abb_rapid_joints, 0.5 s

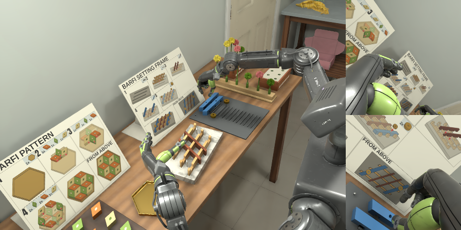R joints -49 123 41 79 97 -43 22, 599 -437 98, 7 -4 -100, 100 -6 7, 13, tips 15 27 124, 15 66 125, 7 43 74, -10 40 65, -22 39 59. L joints 40 34 -2 120 76 -58 91, 482 130 293, 8 -99 11, -99 -7 9, 96, tips 15 12 123, 21 -106 124, 4 -106 125, -13 -107 122, -28 -104 102. Torso joints 274. Base. Camera 68 756 932, 42 -69 -59, -88 -48 -7
T_ROB_R: MoveAbsJ [-49.1,123.5,40.5,79.2,97.0,-42.8,22.2], vmax, fine, tool0;
T_ROB_R: g_MoveTo 12.8;
T_ROB_R: Set_thumb [14.8,27.0,124.2];
T_ROB_R: Set_index [15.2,66.4,125.0];
T_ROB_R: Set_middle [6.7,43.2,73.8];
T_ROB_R: Set_ring [-9.6,40.0,65.5];
T_ROB_R: Set_little [-21.7,39.0,59.2];
T_ROB_L: MoveAbsJ [39.5,33.8,-2.0,120.1,76.2,-58.3,90.6], vmax, fine, tool0;
T_ROB_L: g_MoveTo 96.0;
T_ROB_L: Set_thumb [15.0,12.0,123.1];
T_ROB_L: Set_index [21.1,-105.6,124.2];
T_ROB_L: Set_middle [4.0,-106.2,125.3];
T_ROB_L: Set_ring [-12.6,-106.9,121.5];
T_ROB_L: Set_little [-28.1,-104.4,102.2];
Set_torso [274.2];
Set_base [0.0,0.0,0.0];

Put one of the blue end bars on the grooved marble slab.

T_ROB_R: MoveAbsJ [-55.8,125.4,41.1,72.5,102.2,-42.5,19.5], vmax, fine, tool0;
T_ROB_R: g_MoveTo 13.1;
T_ROB_R: Set_thumb [14.8,26.9,124.2];
T_ROB_R: Set_index [14.5,66.0,124.8];
T_ROB_R: Set_middle [6.6,42.6,73.6];
T_ROB_R: Set_ring [-9.6,40.0,65.6];
T_ROB_R: Set_little [-21.5,39.0,59.2];
T_ROB_L: MoveAbsJ [39.5,33.9,-2.0,120.2,76.3,-58.3,90.6], vmax, fine, tool0;
